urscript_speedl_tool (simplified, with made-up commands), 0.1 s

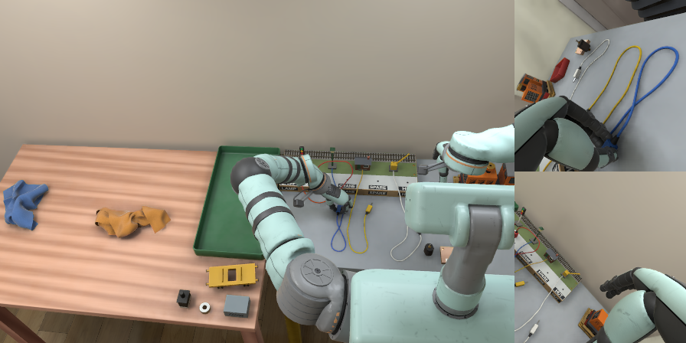R 316 909 718, 0 100 0, 11 0 99, 81, tips 13 -10 103, 18 89 104, 3 90 105. L 108 1222 853, 5 99 16, -96 0 29, 7, tips 13 -30 105, 17 -49 106, 4 -50 105. Camera 1236, -8 77 64, 99 11 0

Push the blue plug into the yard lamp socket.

right: speedl(in_tool([0.000, 0.000, 0.000, 0.00, 0.00, 0.00]), a=5)
right: rq_move(0)
right: set_thumb([0.000, 0.000, 0.000])
right: set_index([0.000, 0.000, 0.000])
right: set_middle([0.000, 0.000, 0.000])
left: speedl(in_tool([0.000, 0.000, 0.000, 0.00, 0.00, 0.00]), a=5)
left: rq_move(255)
left: set_thumb([0.000, 0.015, 0.005])
left: set_index([0.000, -0.010, 0.005])
left: set_middle([0.000, 0.000, 0.000])
